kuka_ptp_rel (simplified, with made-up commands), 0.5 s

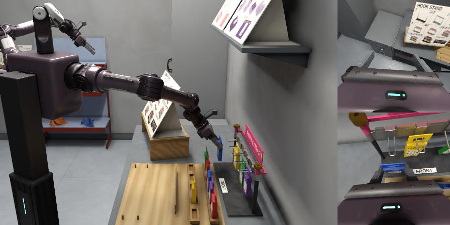R joints 25 90 -48 87 -42 -32 140, 451 -677 150, 33 -55 -77, -86 -51 0, 57. L joints 143 59 -121 97 -54 31 97, 586 220 511, 48 -50 -72, -72 -69 0, 110. Torso joints 850. Base. Camera -929 -1208 827, 81 48 -33, 51 -86 0

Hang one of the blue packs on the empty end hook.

R: PTP_REL {A1 0.52, A2 -1.25, A3 0.49, A4 -2.57, A5 0.34, A6 0.27, A7 -2.25}
R: GRIP(54.1)
